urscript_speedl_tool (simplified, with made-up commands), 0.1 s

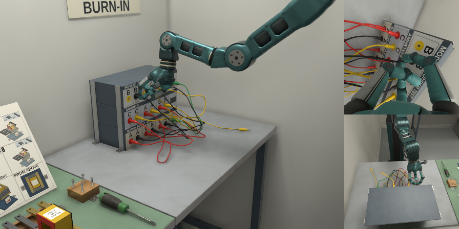R -111 384 1267, -62 75 23, -55 -62 56, 18, tips 0 30 106, 9 5 149, -9 5 149. Base. Camera 1441, 0 34 94, 100 1 0

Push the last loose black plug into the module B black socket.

speedl(in_tool([0.000, 0.000, 0.000, 0.00, 0.00, 0.00]), a=5)
rq_move(197)
set_thumb([0.000, 0.000, 0.000])
set_index([0.000, 0.000, 0.000])
set_middle([0.000, 0.000, 0.000])
set_base([0.000, 0.000, 0.00])
